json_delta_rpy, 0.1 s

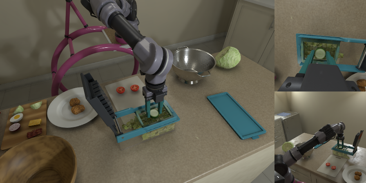R 93 -804 1005, 0 0 -100, -100 0 0, 40. Camera -109 -1206 1530, 24 70 -67, 93 -36 -5

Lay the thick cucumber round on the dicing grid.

{"arm": {"grip": 0.65}}
